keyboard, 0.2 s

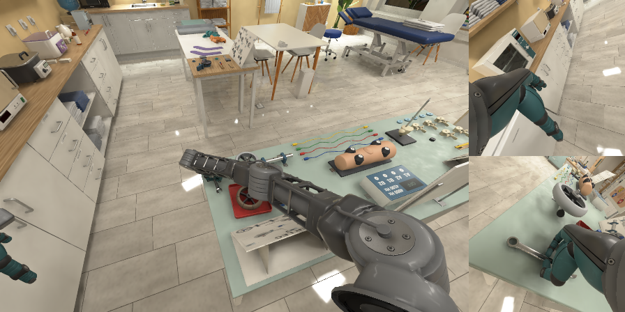R -98 767 544, -5 100 -2, 96 6 26, 2, tips 17 34 107, 19 56 109, 7 46 63, -10 43 56. L -410 376 91, 0 100 0, 86 0 -51, 96, tips 15 12 123, 21 -106 124, 4 -106 125, -13 -107 122. Head -60 47. Camera 766, 0 73 68, 100 0 0

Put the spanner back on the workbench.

R> z4 thumb 0 -4 1 index 0 6 1
